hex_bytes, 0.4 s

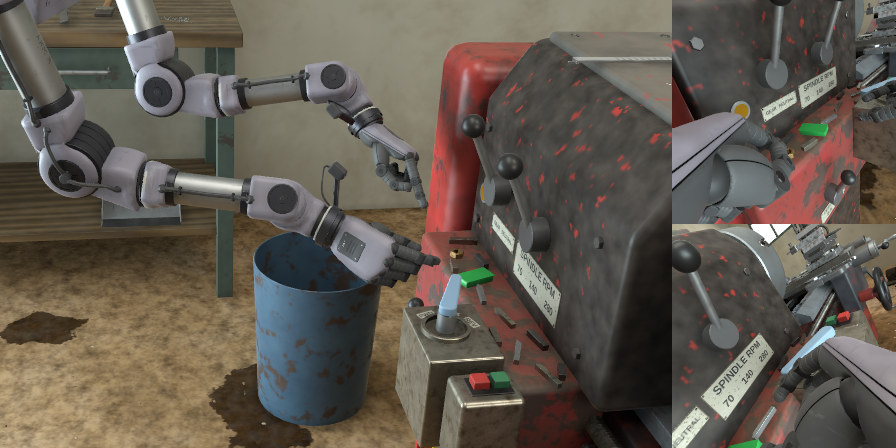R 172 679 1280, 85 38 36, 38 3 -92, 24, tips 15 19 124, 23 73 126, 5 44 74, -11 40 66, -27 38 60. L 136 678 1477, -1 89 -45, -93 16 33, 0, tips 32 -78 95, 26 -107 124, 5 -40 64, -11 -37 59, -27 -36 55. Base. Camera 744, 2 44 90, 100 -6 0

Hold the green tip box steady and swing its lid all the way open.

7867CD8F68BE8198D9BE380080080080080080080080080080080080080080080082E7B884E84381A873FFF800800800800800800800800800800800800800800800800800800
